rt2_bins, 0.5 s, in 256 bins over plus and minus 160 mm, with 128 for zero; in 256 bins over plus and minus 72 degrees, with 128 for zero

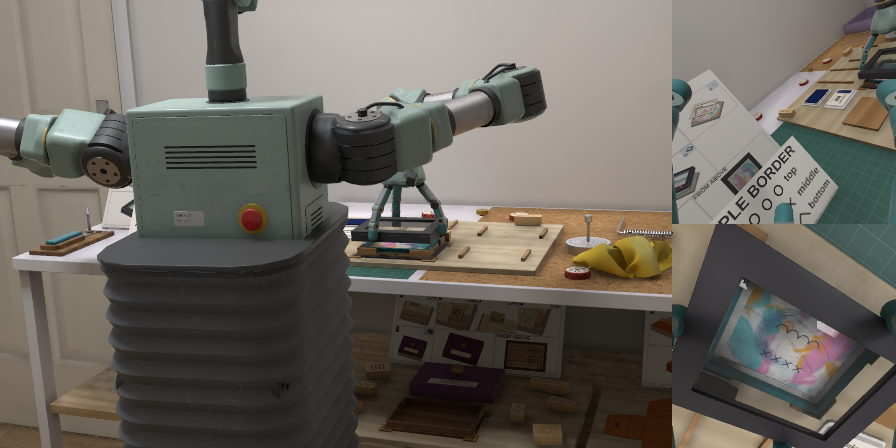R 471 -190 863, 0 0 -100, 12 99 0, 142, tips 0 -81 145, 74 41 145, -74 40 145. L 434 317 1028, 65 -75 -10, -74 -66 11, 142, tips 0 82 147, 71 -41 147, -71 -41 147. Base. Camera -1410 -550 1313, 94 25 -22, 25 -97 -5

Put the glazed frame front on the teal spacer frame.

0 128 128 109 128 128 128 12 128 128 128 128 128 128 128 128 128 128 128 128 128 128 128 0 128 128 128 128 128 128 128 128 128 128 128 128
